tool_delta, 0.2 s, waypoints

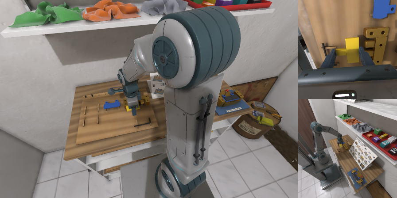R -85 537 405, -1 100 0, -24 -1 97, 59. Base. Head -15 49. Camera 611, 0 75 66, 100 0 0

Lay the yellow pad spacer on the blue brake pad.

R447490490501499501490 B500500500 E501500
